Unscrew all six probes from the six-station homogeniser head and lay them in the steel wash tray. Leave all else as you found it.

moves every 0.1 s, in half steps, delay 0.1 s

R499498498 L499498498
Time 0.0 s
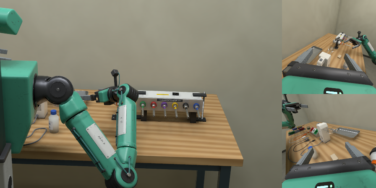C519 R449675742423525559561501579110e489720636 L357640759589524540539507408110e231676725

R499496498 L499496498
R499488498e501488502 L499488496e500490500
R499476498e500476500 L499476496e499478498
R499464496e500464500 L499464496e499466498
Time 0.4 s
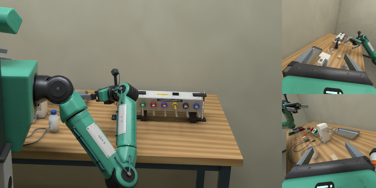C519 R449672742423525559561501579110e489717636 L357637759589524540539507408110e231674725

R499456496e503460501 L499456498e501458502
R499446498e507454508 L499446498e502452506
R499446498e507454506 L499448498e501452504
R499454498e503456501 L499454498e501456502
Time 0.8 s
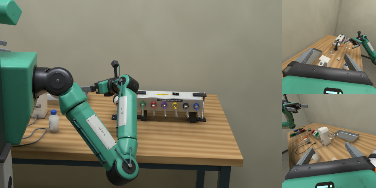C519 R449663742423525559561501579110e490711637 L357629759589524540539507408110e231667726

R499458498e500458500 L499458496e500460500
R499456498e501458502 L499456496e500460500
R499454498e501458502 L499454498e501458502
R499456498e500458500 L499456498e500458500
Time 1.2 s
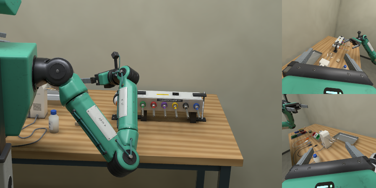C519 R449654742423525559561501579110e490702637 L357620759589524540539507408110e231658726

R499456498e500456500 L499456498e500458500
R499456498e500456500 L499456496e500458500
R499454496e501456502 L499454496e500456500
R499456496e501458502 L499456496e500458500
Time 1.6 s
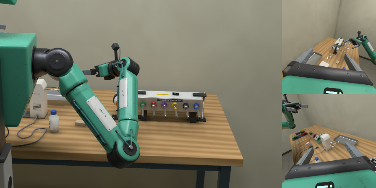C519 R449644742423525559561501579110e490690637 L357609759589524540539507408110e231646726

R499456498e501458502 L499456498e500458500
R499458498e500456500 L499458498e500458500
R499456498e500456500 L499456498e500458500
R499454496e501456502 L499456496e500458500
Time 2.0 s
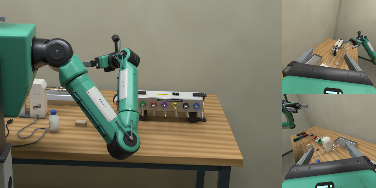C519 R449635742423525559561501579110e490681637 L357600759589524540539507408110e231637726

R499456498e501456502 L499456496e500458500
R499458498e500458500 L499458496e500458500
R499462498e497460497 L499462498e499462498
R499472496e491466495 L499472498e498468494
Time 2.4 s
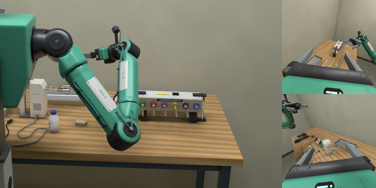C519 R449628742423525559561501579110e490675637 L357593759589524540539507408110e231630726

R499484496e494478496 L499484496e499482496
hold
R499496498
hold
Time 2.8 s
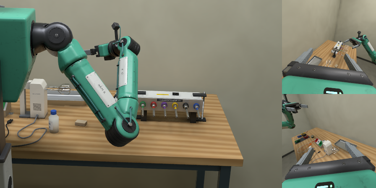C519 R449625742423525559561501579110e489670636 L357590759589524540539507408110e231626725

hold
hold
B500500499
B500499495
B499497488
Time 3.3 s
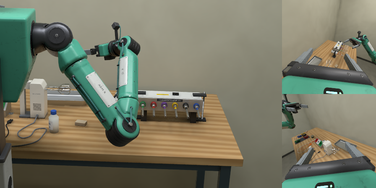C519 R449625742423525559561501579110e489670636 L357590759589524540539507408110e231626725

B499496480
B499494473
B499493467
B498491460
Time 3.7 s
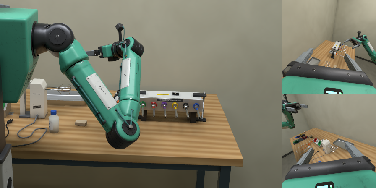C519 R455625737426525563565501576110e490670629 L365590759591523535534507406110e237626732

B497490454
B497489448
B497488442
B496486436
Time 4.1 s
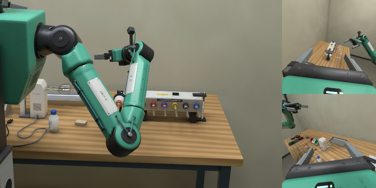C519 R470625724435525572574501567110e490670613 L383590758594524523522507403110e253626747

B496485432
B496485428
B496484424
B495483420
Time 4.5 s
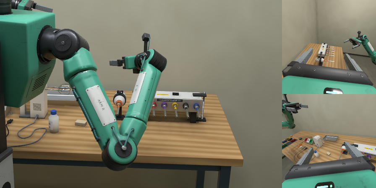C519 R491625697453525584587501549110e485670581 L414590749597524501499507400110e289626770

B495482417
B495482415
B495482414
B494481413
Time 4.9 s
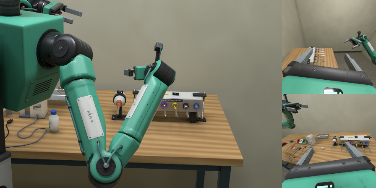C519 R505625668471525593596501529110e477670559 L441590735595524481478507403110e318626781

B494481412
B495481411
B495482413
L498498499 B495482414
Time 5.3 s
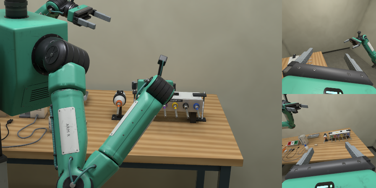C519 R514625625499525597600501501110e452670526 L472590707586524454452507413110e372626786

B495482416
B495482418
B495483421
B495484425
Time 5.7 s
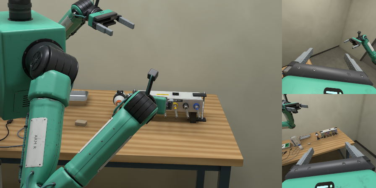C519 R512625592520525595598501479110e434670511 L489590682574524437434507425110e403626782

B496485429
B496486433
B496487438
B497488444
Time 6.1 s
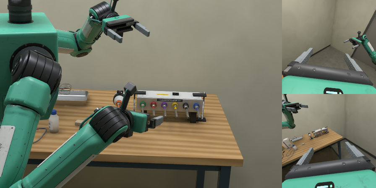C519 R504625561539525589591501459110e410670498 L499590654559524423420507441110e437626769

B498489449
B498490455
B498492462
B498493469
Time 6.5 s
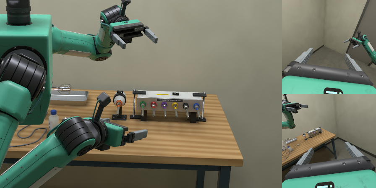C519 R494625540552525582584501446110e392670492 L504590632547524415412507453110e459626756

B498495475
B499496482
L497498503 B500498489
hold
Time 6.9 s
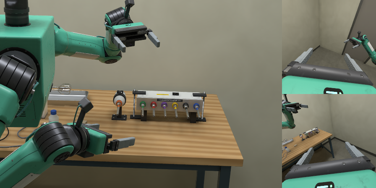C519 R487625530559525577580501439110e381670490 L504590621540524411408507461110e470626747

hold
hold
hold
hold
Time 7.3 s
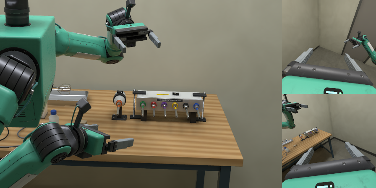C519 R487625530559525577579501439110e381670490 L504590621539524411408507461110e471626747

hold
hold
hold
E509500
E528498
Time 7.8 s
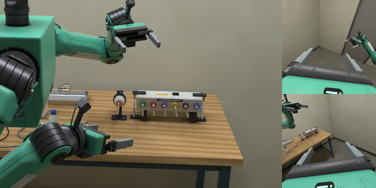C519 R487625530559525577579501439110e381670490 L504590621540524411408507461110e470626747

E557497
E589495
E618493
E642492
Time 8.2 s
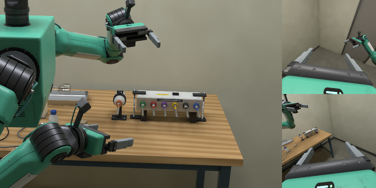C519 R487625530559525577579501439110e381670490 L504590621540524411408507461110e470626747

E658491
E667491
E667491
E659491
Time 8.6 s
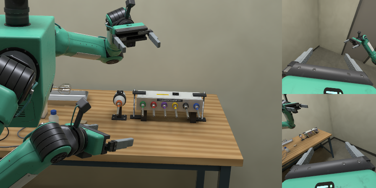C519 R487625530559525577579501439110e381670490 L504590621540524411408507461110e470626747

E642492
E619493
E589495
E555497
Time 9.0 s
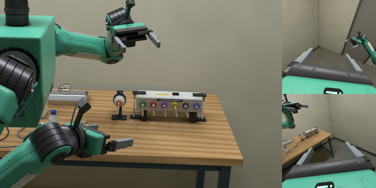C519 R487625530559525577579501439110e381670490 L504590621540524411408507461110e470626747

hold
hold
hold
hold
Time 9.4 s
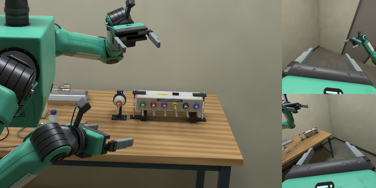C519 R487625530559525577579501439110e381670490 L504590621540524411408507461110e470626747

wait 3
L496498499
L493498498498504501500
L489498493495508504500e498496501
L484498488494510506500e498492507
L479496486490514509500e497490505
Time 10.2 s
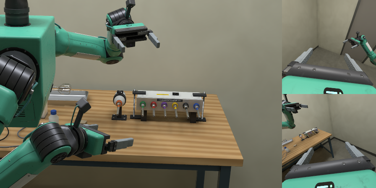C519 R487625530559525577579501439110e381670490 L503590620536522409407504464110e470625748

L478492484487516512500e496490508
L478488484482518516500e495486510
L478484484477518520500e493486513
L484478488474516523500e493486511
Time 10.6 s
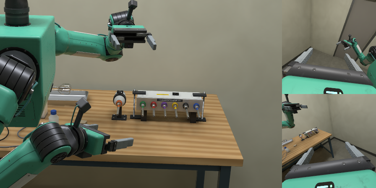C519 R487625530559525577579501439110e381670489 L499589616523515404403492476110e469623750

L495470491468514525500e493482511
L510466499463508529500e490482514
L525464507460502532500e490482514
L547464517459494536500e490480514
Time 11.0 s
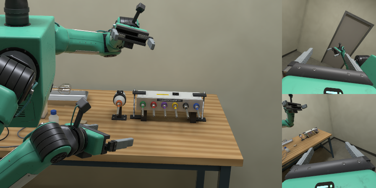C519 R487625530559525577579501439110e381670490 L500582615514495401406469488110e467619753

L572470530458484539500e488480514
L596480543459472542500e486480515
L617500559462460546500e484480516
L632520578465452547500
